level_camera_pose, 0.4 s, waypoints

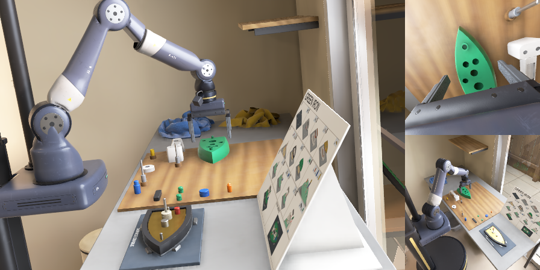R -19 393 1698, 0 100 0, -100 0 4, 110. Base. Camera 1269, -3 22 97, 99 12 0
R495598675500600500400500504110 B500500500

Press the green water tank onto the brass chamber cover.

R495602674500600500400500503110
